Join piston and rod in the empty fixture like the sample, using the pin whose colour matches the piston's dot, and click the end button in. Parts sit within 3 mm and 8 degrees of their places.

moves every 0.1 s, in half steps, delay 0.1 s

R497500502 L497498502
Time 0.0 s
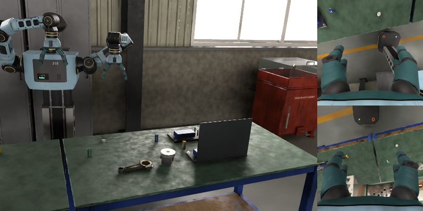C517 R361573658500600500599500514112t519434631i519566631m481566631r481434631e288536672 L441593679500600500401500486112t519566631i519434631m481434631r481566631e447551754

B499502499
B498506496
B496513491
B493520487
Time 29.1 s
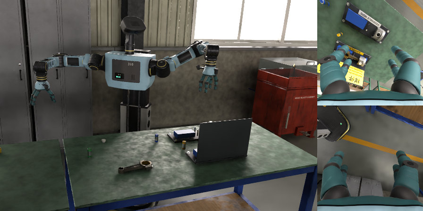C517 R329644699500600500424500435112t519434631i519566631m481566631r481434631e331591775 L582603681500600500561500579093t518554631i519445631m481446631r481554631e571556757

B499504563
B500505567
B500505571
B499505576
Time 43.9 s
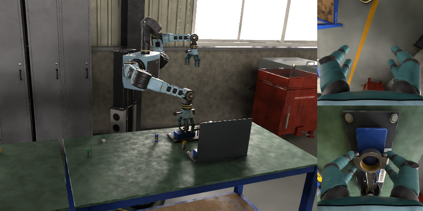C517 R552668674505600502464500593066t519460630i519543631m481543631r481459631e483587645 L577603876500600500434500575093t518554631i519445631m481446631r481554631e501556879

R517498507i502462491m502462491r502536491
R512498504i502462491m502462491r502536491
R506500501502500496500i502462491m502462491r502536491
R502500501i502462491m502462491r502536491
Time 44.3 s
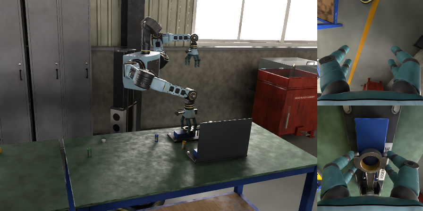C517 R555668675505600502464500593066t519460630i519543631m481543631r481459631e486587646 L577603876500600500434500575093t518554631i519445631m481446631r481554631e501556879

Ri502462491m502462491r502535491
Ri502462491m502462491r502535491
Ri502462491m502462491r502536491
Ri502462491m502462491r502536491
Ri502462491m502462491r502536491
Rt499518498i501471495m501470495r501527495
Rt500506500i501490500m501490500r501509500
Rt500499500i500501500m500501500r500499500
Rt500497500i500503500m500503500r500497500
R498500499500500500500t500495500i500505500m500505500r500495500
Rt500486500i500513500m500513500r500487500
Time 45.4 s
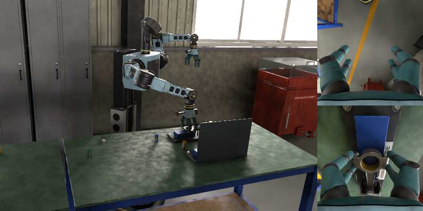C517 R555668675506600502464500593072t519457630i519545631m481545631r481457631e486588646 L577603876500600500434500575093t518554631i519445631m481446631r481554631e501556879

hold
Rt500492501i500506500m500506500r500492500
Rt500499500
hold
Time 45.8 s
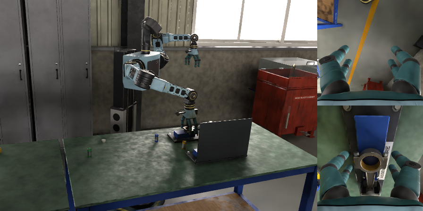C517 R555668675506600502464500593093t519445631i519555631m481555631r481446632e486588646 L577603876500600500434500575093t518554631i519445631m481446631r481554631e501556879

Ri500499500
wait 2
R497476501t499513501i500489500m500489500r500510500
R496452500e492478498
R488434493500508500500t500512500i500489500m500489500r500510500e479474493
R472434485501520498500t500510499i500489499m500490499r500510499e458474489
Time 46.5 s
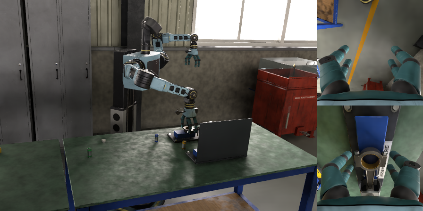C517 R555664675506600502464500593073t518457632i519546631m481546632r481453632e484585646 L577603876500600500434500575093t518554631i519445631m481446631r481554631e501556879

R442442469501546498500t500511500i500489500m500489500r500510500e430482483
R413454454501568498500t500512500i500488500m500489500r500511500
R389468441502588496500t500511500i500488500m500488500r500512500
R374482434502598496500t500505500i500489500m500489500r500512500
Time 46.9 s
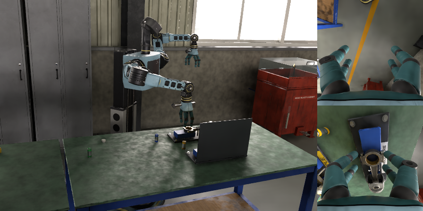C517 R546655670508600500489500599049t518469631i519534631m481535631r481464632e469583643 L577603876500600500434500575093t518554631i519445631m481446631r481554631e501556879

R369494431500604496500t500504500i500495500m500495500r500505500
R366498432499608497500i500495500m500495500r500506500
R366502432499608497500t500504499i500496499m500496499r500504499
R366502432498608499500t500507498i500490497m500490497r500511497
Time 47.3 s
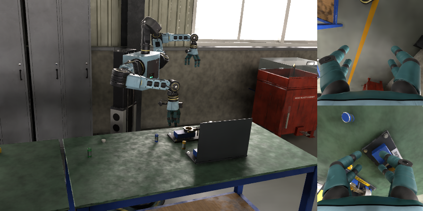C517 R526653659510599496544499590036t519475631i519527631m481527631r481472632e444588645 L577603876500600500434500575093t518554631i519445631m481446631r481554631e501556879

R366502432498608499500t500499500i500499500m500499500r500502500e364542561
R365502431496608500500t500498501
R366504432496608500500m500503501r500497501
R366504432496608500500
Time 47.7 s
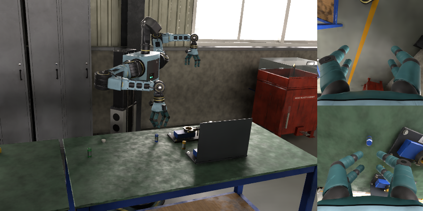C517 R505653648507599490587499550032t519476631i519523631m481524631r481476631e423595655 L577603876500600500434500575093t518554631i519445631m481446631r481554631e501556879

R367502430495608502500e415526580
R367502430495608502500e430522576
R367502430495608502500e441522573
R366504429495608504500e453516563
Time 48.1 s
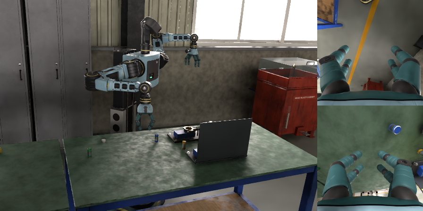C517 R484654637500599486600499493033t519475631i519524631m481525631r481475631e410599668 L577603876500600500434500575093t518554631i519445631m481446631r481554631e501556879

R366502429495608504500e465514554
R367502430495608504500e472510544
R367502430495608504500e483512532
R367502427494608506500e489508521
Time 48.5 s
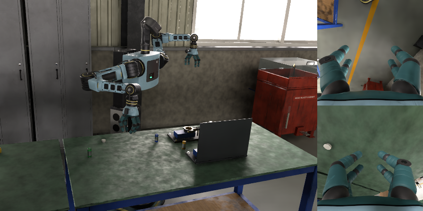C517 R463654626491599487579499438033t519475631i519525631m481525631r481475631e405601676 L577603876500600500434500575093t518554631i519445631m481446631r481554631e501556879

R367502427496608507500e494504511
R367504427496608507500e504506497
R368506428499608506500
R370510429499608506500
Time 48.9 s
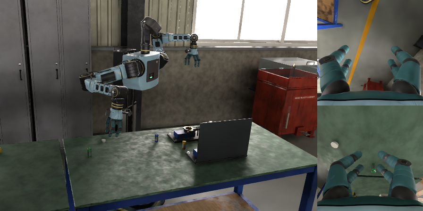C517 R442655614482598494531500405033t519475631i519525631m481525631r481475631e405602677 L577603876500600500434500575093t518554631i519445631m481446631r481554631e501556879

R377514433499600506500
R389520441499590506500
R417528456499566506500
R447532472497544505500e516506479
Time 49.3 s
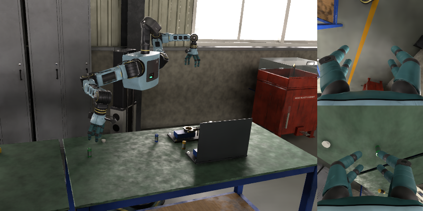C517 R423657604480598506477501403033t519475631i519525631m481525631r481475631e408602671 L577603876500600500434500575093t518554631i519445631m481446631r481554631e501556879

R472530485e509510491
R488522493
R496514500
hold
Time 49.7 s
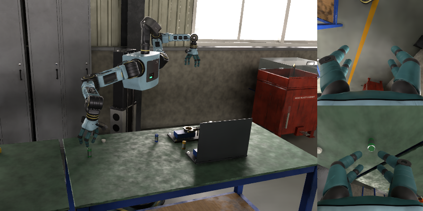C517 R418662601479597508464500407033t519475631i519525631m481525631r481475631e409603670 L577603876500600500434500575093t518554631i519445631m481446631r481554631e501556879

hold
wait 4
R503500499
hold
hold
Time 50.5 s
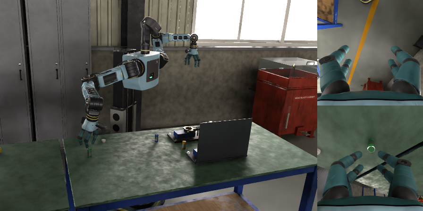C517 R418662601479597508464499407033t519475631i519525631m481525631r481475631e409603670 L577603876500600500434500575093t518554631i519445631m481446631r481554631e501556879

hold
hold
R498514499500502500500
R495526497
R495534497
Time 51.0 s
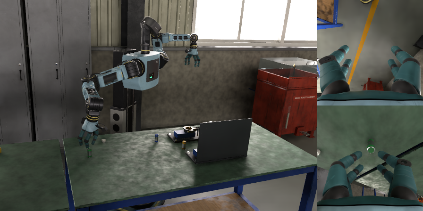C517 R418664601479597508463500407033t519475631i519525631m481525631r481475631e409603670 L577603876500600500434500575093t518554631i519445631m481446631r481554631e501556879

R495532497
R499524497
R500516500
R502508501500500500500
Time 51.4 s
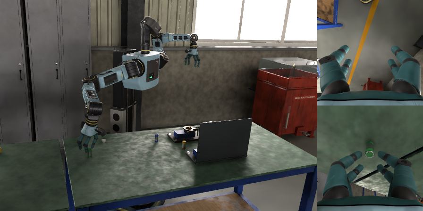C517 R417669601479597508463500407033t519475631i519525631m481525631r481475631e410604669 L577603876500600500434500575093t518554631i519445631m481446631r481554631e501556879

hold
hold
R500500500
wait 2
Rt500513500i500488500m500488500r500512500
hold
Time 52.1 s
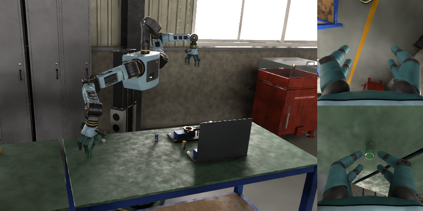C517 R417669601479597508463500407033t519475631i519524631m481525631r481475631e410604669 L577603876500600500434500575093t518554631i519445631m481446631r481554631e501556879

Ri500488500m500488500r500512500
Rt500504498i500495498m500495498r500505498
Rt500507496i500488495m500492496r500509496
Rt500512494i500482491m500487493r500513493
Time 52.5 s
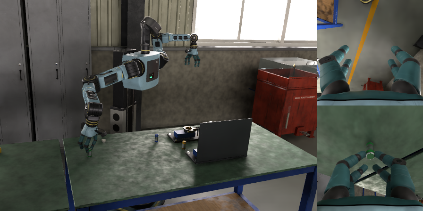C517 R417669601479597508463500407016t518485632i519517632m481513630r481487630e410604669 L577603876500600500434500575093t518554631i519445631m481446631r481554631e501556879

R502486501m500488494r500513494
R504460502t500512495i500481492m500490496
R518436509500498500500m500493497
R539422521500494500500
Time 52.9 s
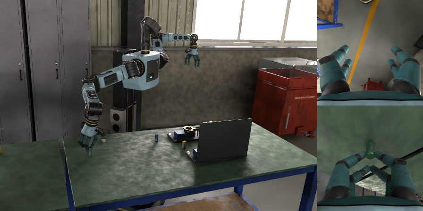C517 R417666601479597508463500407014t519486631i519516631m481506627r481494627e410603670 L577603876500600500434500575093t518554631i519445631m481446631r481554631e501556879

R569424536500488500500
R598434550500484500500e486468509
R621450562502480501500e490458502
R639466571503476499500e499448488
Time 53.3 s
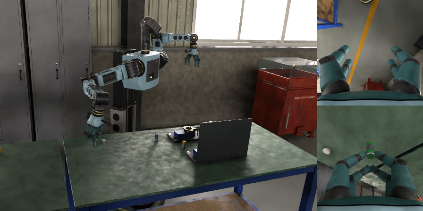C517 R428654606478597506469499405014t519486630i519516631m481506627r481494627e407599671 L577603876500600500434500575093t518554631i519445631m481446631r481554631e501556879

R649476578503474499500
R656482582504474497500
R657484583503474499500
R658484581503474499500
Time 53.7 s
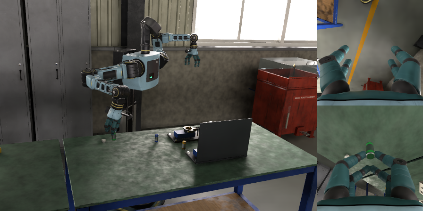C517 R452650618477597503483499401014t519486630i519516631m481506627r481494627e410593667 L577603876500600500434500575093t518554631i519445631m481446631r481554631e501556879

R657484580503474499500
R657484583504474497500e575496431
R657484583504474497500
R656482582501474498500
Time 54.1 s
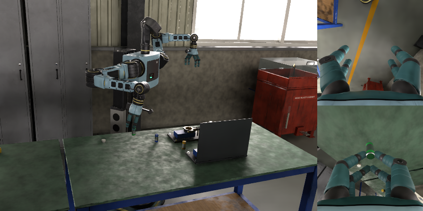C517 R477648631477597500498500400014t519486630i519516631m481506627r481494627e421592656 L577603876500600500434500575093t518554631i519445631m481446631r481554631e501556879

R656482582501474498500
R656482582501472498500
R657484583503472499500
R657484583503472499500e658466461
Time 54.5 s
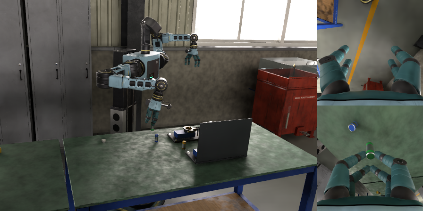C517 R502645643477597497512500401014t519486630i519516631m481506627r481494627e442588645 L577603876500600500434500575093t518554631i519445631m481446631r481554631e501556879

R657484583501474498500
R656482582502474496500
R656482582502474496500
R655482584502472496500
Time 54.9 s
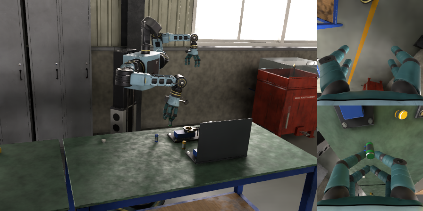C517 R527643656477597494527501404014t519486630i519516631m481506627r481494627e469583643 L577603876500600500434500575093t518554631i519445631m481446631r481554631e501556879

R655482584501472498500e666480545
R655482584499472497500e660478562
R655484584500474496500
R652488580500474496500
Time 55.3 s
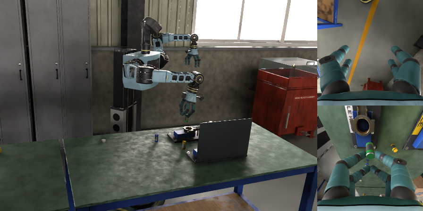C517 R552640669477597491541502409014t519486630i519516631m481506627r481494627e496580651 L577603876500600500434500575093t518554631i519445631m481446631r481554631e501556879

R644494578500474496500
R632506572499476497500
R607518559500480496500
R572530540
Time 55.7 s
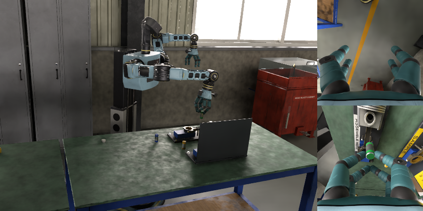C517 R576640681479597489553502415014t519486630i519516631m481506627r481494627e515582667 L577603876500600500434500575093t518554631i519445631m481446631r481554631e501556879

R541534521500492496500
R517528507
R504518500
R500510500
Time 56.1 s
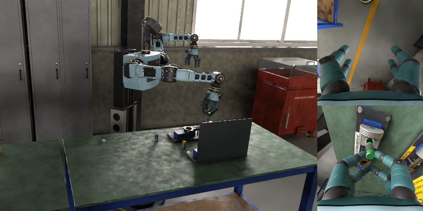C517 R583645684480597488557502418014t519486630i519516631m481506627r481494627e519584673 L577603876500600500434500575093t518554631i519445631m481446631r481554631e501556879

hold
hold
Rt500511496
hold
